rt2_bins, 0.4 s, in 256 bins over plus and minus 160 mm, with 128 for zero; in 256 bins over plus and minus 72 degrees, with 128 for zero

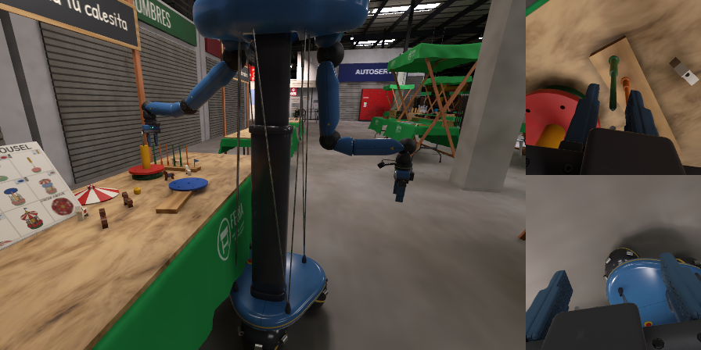R 42 -562 771, 0 0 -100, -98 18 0, 94. L 225 811 917, 0 0 -100, 78 -62 0, 30. Base. Camera -1096 -176 1168, 94 20 -28, 21 -98 1

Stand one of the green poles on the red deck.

0 128 128 128 128 128 128 0 128 128 115 128 128 128 174 128 128 128
